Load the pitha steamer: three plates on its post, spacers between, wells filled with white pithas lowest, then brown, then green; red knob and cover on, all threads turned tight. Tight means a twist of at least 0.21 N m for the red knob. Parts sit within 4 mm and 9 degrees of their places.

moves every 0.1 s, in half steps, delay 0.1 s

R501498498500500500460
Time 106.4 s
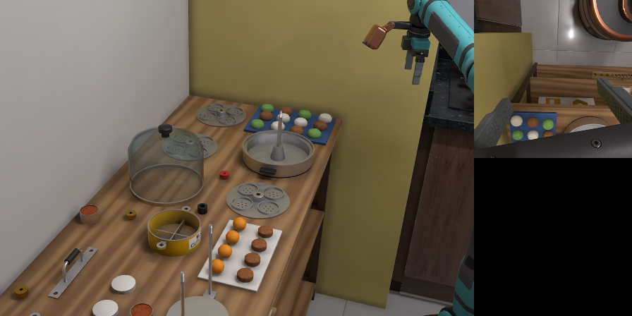C530 R639687697500600500496500400110

R492498492500498500460
R477500481500496498460
R450502465501492494468
R424506449500488492500
R404510435502484489500
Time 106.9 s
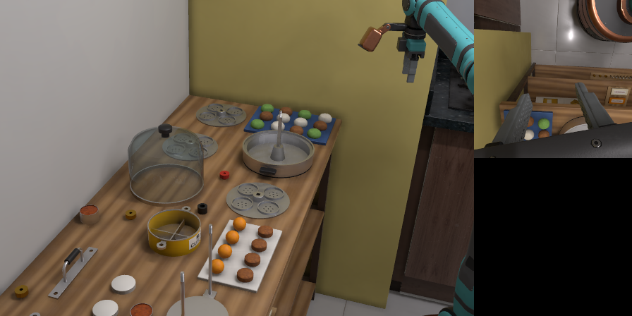C530 R634688694502600500499500400057

R392514430500482490500
R389516426502482489500
R385516427502482489500
R385520427501480487500
R385520425502480489500
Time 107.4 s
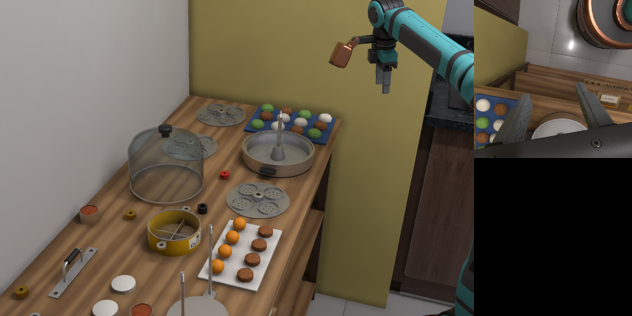C530 R611691680511599502512500401057

R387522427502480489500
R387522427502482489500
R387526427502482489500
R385528427502482489500
R385530427502482489500
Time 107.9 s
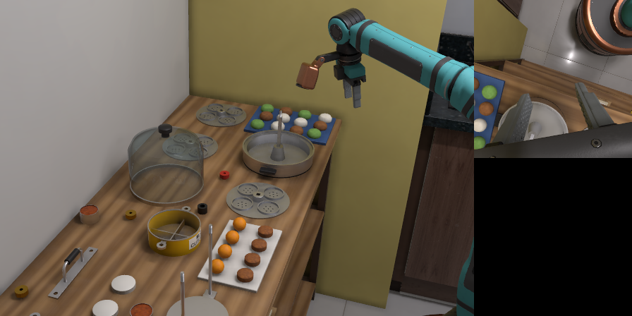C530 R587696665520598505526500403057

R388532429504482491500
R388536431504482491500
R388540431504482491500
R390542430503482489500
R391546432503482489500
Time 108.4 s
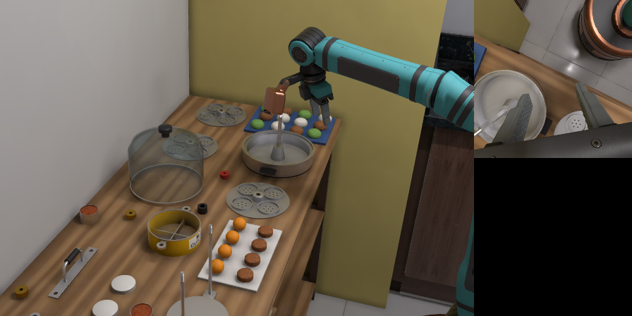C530 R561705648527596512539500408057

R393552433504482491500
R395556433504482491500
R396564435504484493500
R400568438504484493500
R406580443504486493500
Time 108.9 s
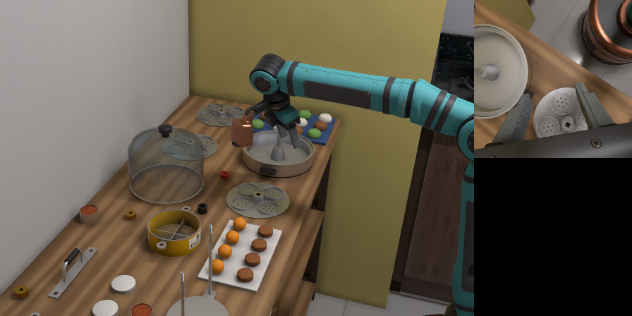C530 R541716636532593518550500413057

R415588447504486493500
R427598454503488495500
R443600462503490495500
R463592474
R480580484
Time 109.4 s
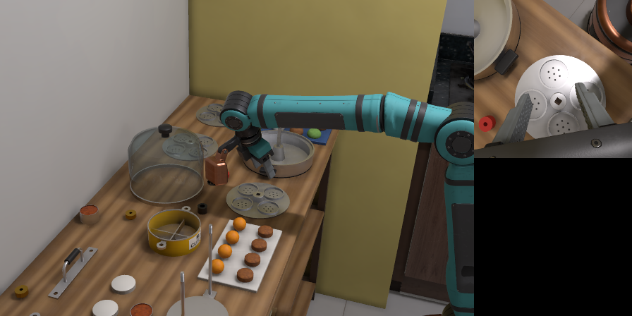C530 R525735626535591524557500418057

R492556492
R499530496
hold
hold
hold
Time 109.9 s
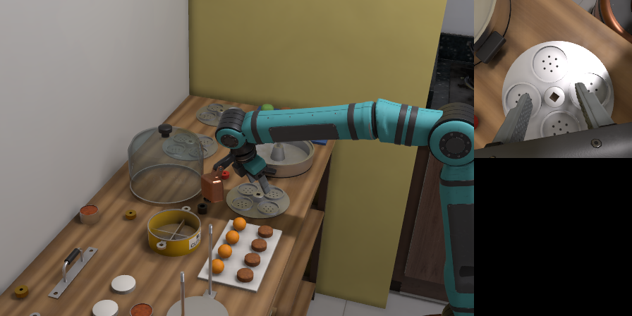C530 R523745625535591524558500418057

hold
hold
R503494497
hold
R503494497500498500500
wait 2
R501500498
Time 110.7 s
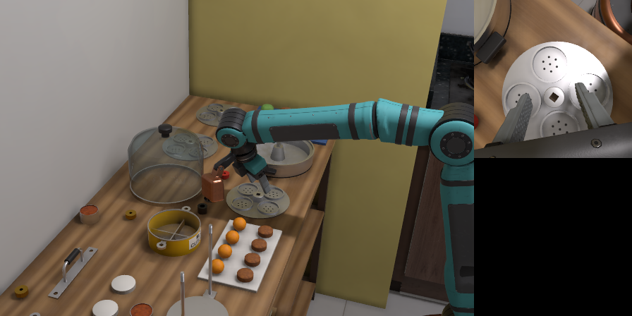C530 R524744625535591524558500419057

R500514498
R496530499
R496542501
R498542500
R500530500
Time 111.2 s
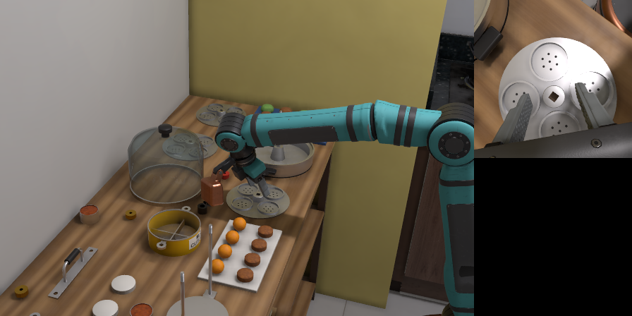C530 R523749625535591525558500419057

hold
hold
hold
hold
R501498498500502500465
hold
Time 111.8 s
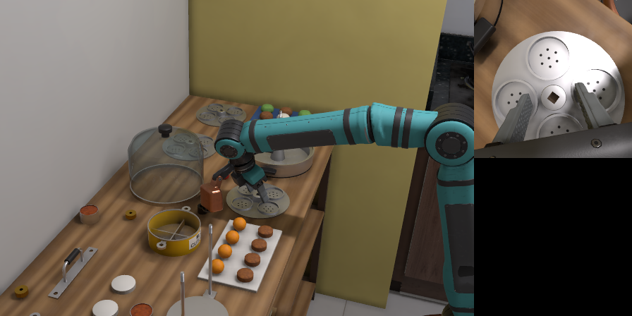C530 R523753625535591525558500419057

hold
hold
R504486499
R504464499
R504432501
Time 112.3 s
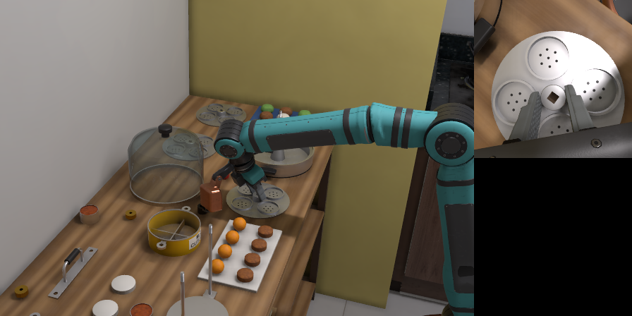C530 R523752625535591524558500418031

R504400507
R507376521
R513366536
R520366555
R524374572502502500500
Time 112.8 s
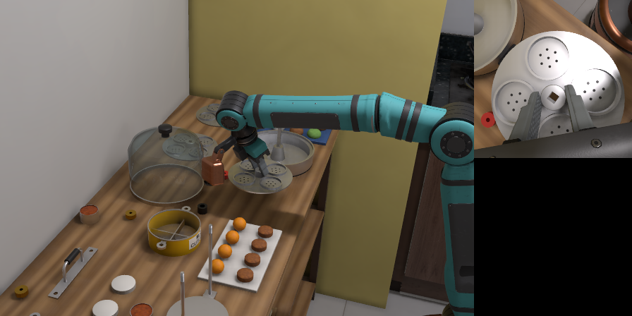C530 R524731629534591524558500418031

R528386590502504500500
R533400603
R538416612502504500500
R540428620502504500500
R541444626502504500500
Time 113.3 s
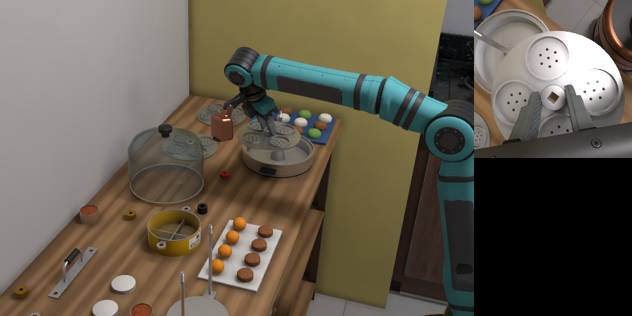C530 R530710649535591523556500417031

R542456632502504500500
R542472630502504500500
R540488622502504500500
R533504603
R526520574
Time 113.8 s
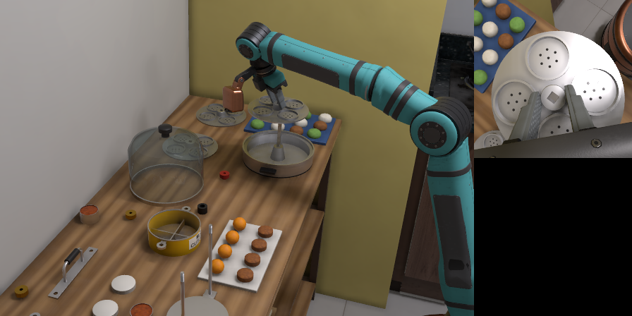C530 R537703676536591522553500415031

R517522545500502500500
R509516518
hold
hold
R501496498
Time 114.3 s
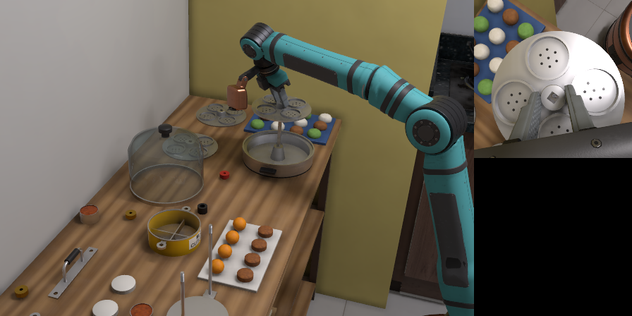C530 R540707684536591522552500415031

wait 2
R501498498501500498500
R500504498
R500514498
R500524500
R502536500
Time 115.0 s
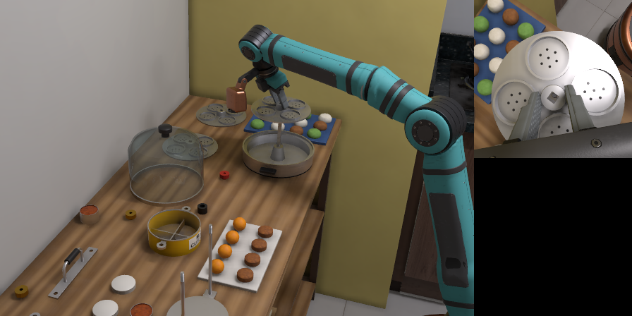C530 R539709684537590522552500415031

R503548497
R503566497
R503582497
R501592498
R501594498
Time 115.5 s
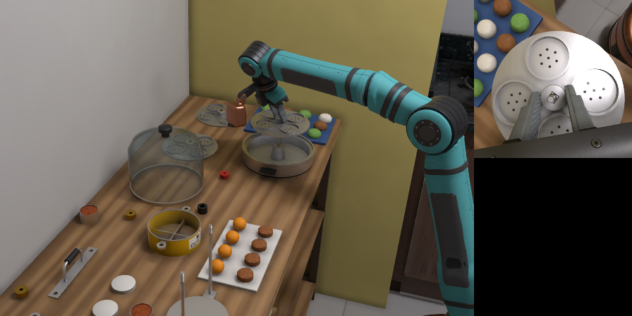C530 R540722684537590522552500415031

R501584498
R501572498
R501552498
R501536498
R501518498
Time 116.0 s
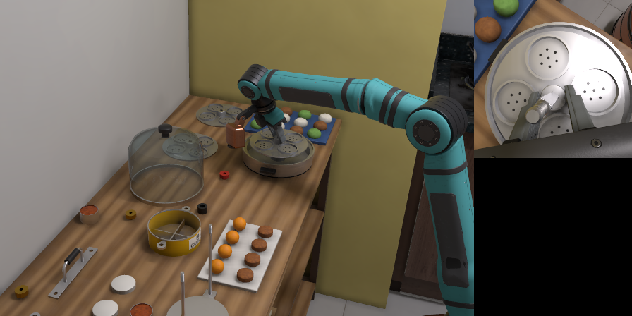C530 R540738684537590522552500415031

hold
hold
hold
R501498498500500500526
hold
R501496498
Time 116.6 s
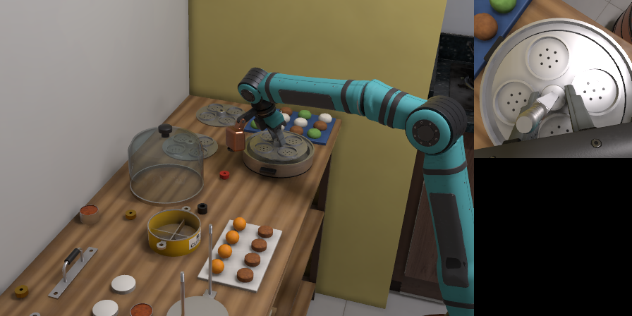C530 R540740684537590522552500415033

hold
R501484498
R501466498
R502436500500500502500
R505406503
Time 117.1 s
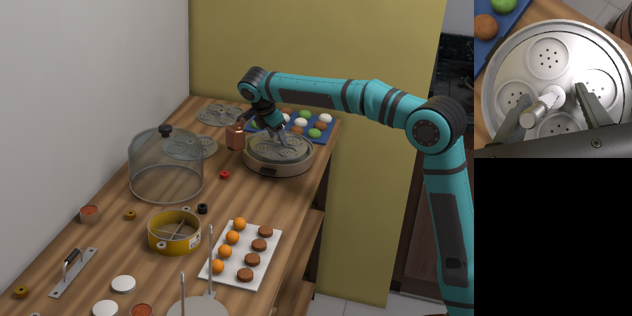C530 R539739684537590522552500415057

R509382512499500504500
R514370525497500505500
R522378548494502510500
R533400574491504515500
R543438599490504519500
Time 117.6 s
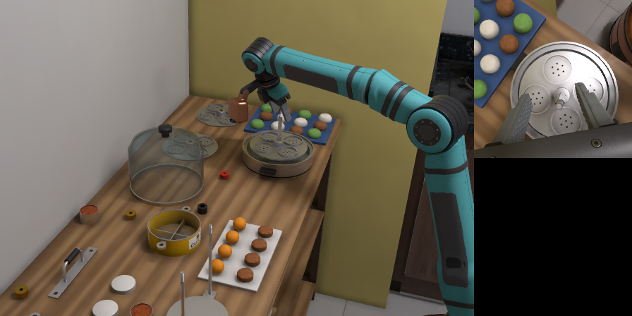C530 R541714689533592520552500415057

R550478613489504521500
R554514619489504521500
R551542617487504522500
R548560614489504521500
R546574606489504521500
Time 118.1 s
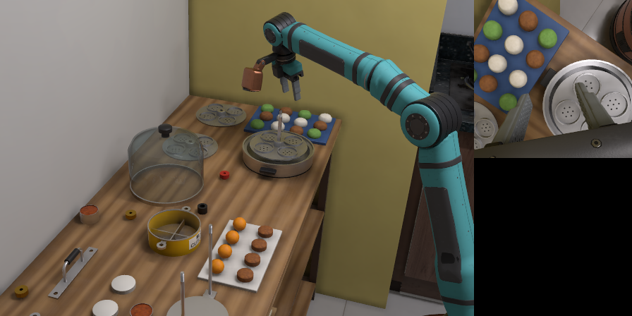C530 R550712711520597511550500413057

R545582600491502521500
R542590595491502521500
R537594586492502518500
R533596574494502516500
R526588557495502512500
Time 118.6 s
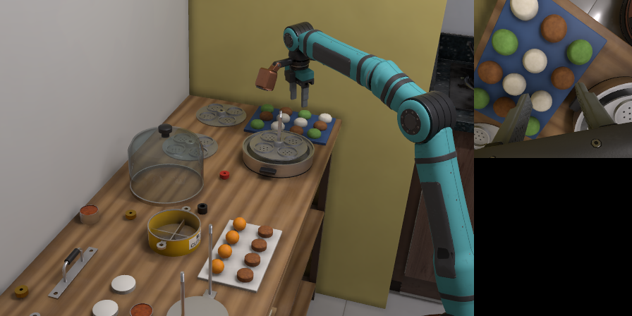C530 R558730732506600503548500412057

R520574538
R512554522499502504500
R506530509
hold
hold
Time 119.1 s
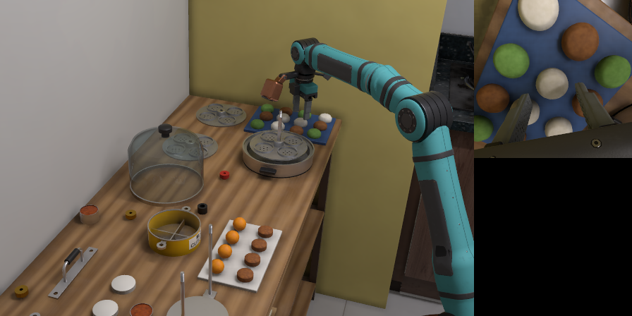C530 R561745741500600500547500411057

hold
R501510498500500500497
R504524499500500500496
R504536499
R504536499
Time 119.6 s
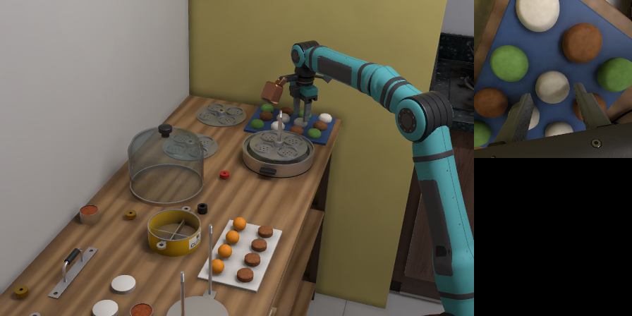C530 R562749741500600500546500411053

R501524498
hold
hold
hold
R502496500500500500497
R502496500500500500496
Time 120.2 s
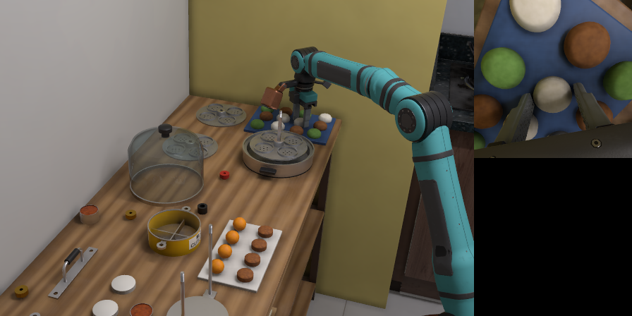C530 R562752741500600500546500411053

hold
R503496497500500500497
hold
R501496498500500502497
hold
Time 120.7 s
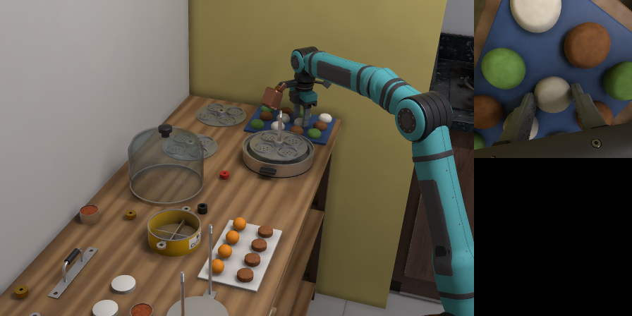C530 R562752741501600500546500411047

hold
R501494498
R503480495
R502460491500500500497
R496434474500500500496
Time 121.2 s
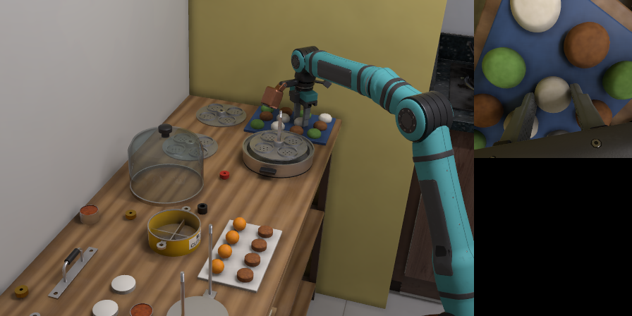C530 R562751741500600500546500411045

R491418453500500500508
R483416424
R480422402
R476438386
R474452379
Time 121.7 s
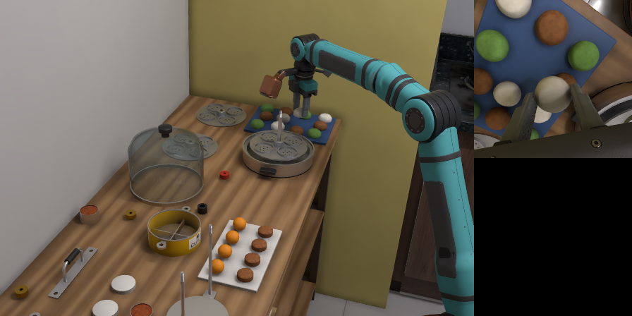C530 R559736728500600500546500411045

R474466375
R473480373
R473496373
R474512379
R479530398
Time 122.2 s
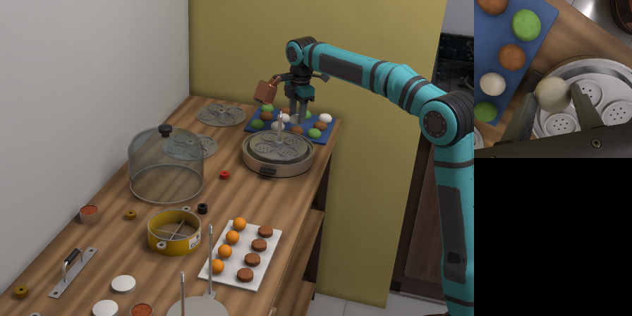C530 R553731703500600500546500411045

R485544423
R491548455
R497544478500500500500
R500526492
hold
